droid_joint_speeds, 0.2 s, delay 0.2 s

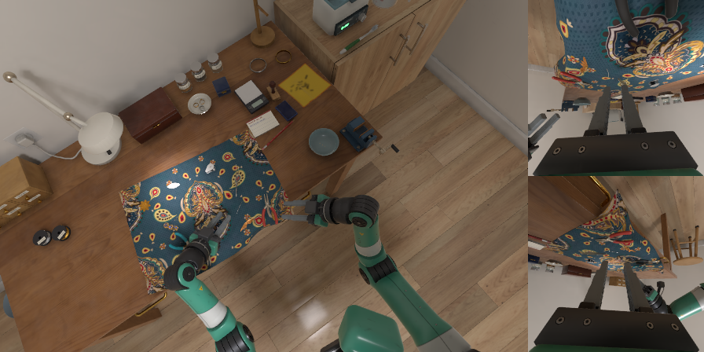R joints 1 46 103 -141 108 155, 509 -63 856, 49 59 -64, -78 63 0, 29. L joints 7 56 70 -141 93 138, 596 122 819, 50 -57 -66, 75 66 0, 19. Torso joints 95. Base. Camera 359 4 1697, 32 -7 -95, -47 -88 -10

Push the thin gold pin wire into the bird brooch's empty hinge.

[0.00, 0.00, 0.00, 0.00, 0.00, 0.00, 0.64, -0.05, 0.15, -0.33, -0.23, -0.34, 0.21, 0.80, 0.000, 0.000, 0.000, 0.00]
